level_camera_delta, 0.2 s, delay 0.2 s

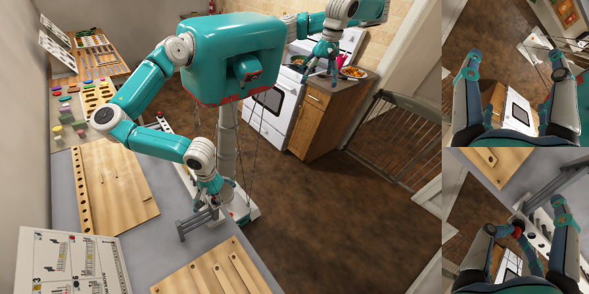R -4 589 375, 20 98 2, -52 9 85, 11, tips 0 -12 122, 75 0 122, 0 12 122, -75 0 121. L 361 318 721, 0 100 0, -84 0 -55, 126, tips 0 73 123, 73 0 123, 0 -73 123, -73 0 123. Base. Camera 764, 2 69 72, 100 -3 0

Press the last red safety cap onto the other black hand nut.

R500507501500500500489t500516491i501500500m500477486r499500500 L500500500 B500500500
